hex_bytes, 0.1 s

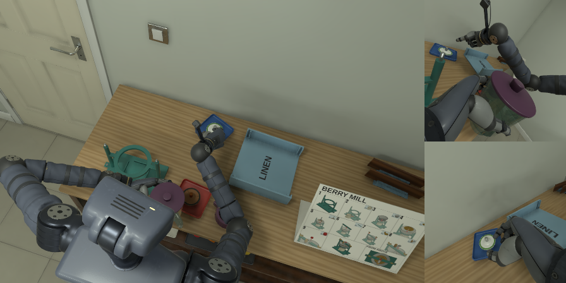R 83 1231 791, -26 71 65, 92 -1 39, 16, tips 15 26 124, 15 69 126, 6 43 74, -10 40 66, -21 39 59. L -86 1231 473, 69 31 -66, -70 2 -72, 96, tips 15 10 123, 20 -110 121, 3 -109 123, -13 -106 122, -28 -104 102. Base. Camera 1399, 7 85 51, 100 -8 0

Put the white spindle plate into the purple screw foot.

7DC8AA8EB8458067C2D67800800800800800800800800800800800800800800800800800800800800800104800800800800800800800800800800800800800800800800800800
